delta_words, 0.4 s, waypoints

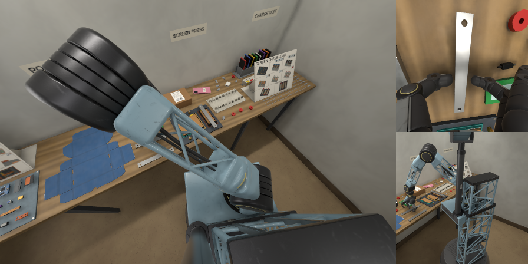R -307 792 428, -4 99 9, -40 -10 91, 37, tips 0 -31 158, 30 122 159, 0 29 161, -30 125 157. Base. Camera 805, 0 85 53, 100 0 0

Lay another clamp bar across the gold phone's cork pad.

R down 10 tipaway 0 close 5t500504500i500503497m500496500r500499500 B500500499
